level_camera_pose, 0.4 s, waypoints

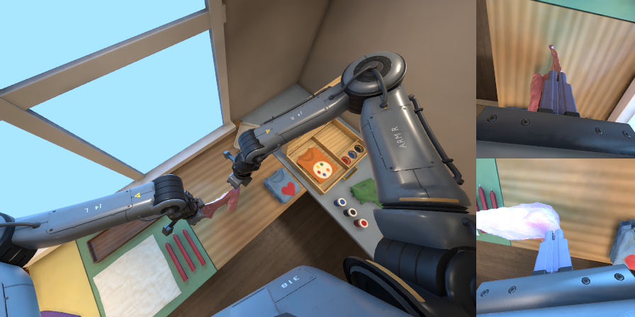R -13 676 172, -20 97 -11, 61 21 76, 2. L -163 676 56, 0 100 0, -61 0 79, 2. Base. Head -25 67. Camera 968, 0 92 40, 100 0 0
R497669293480597489561521576002 L459669264500600500439500579002 B500500500 E500500

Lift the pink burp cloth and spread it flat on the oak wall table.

R496669293475595482537526589000 L458669264500600500439500579000
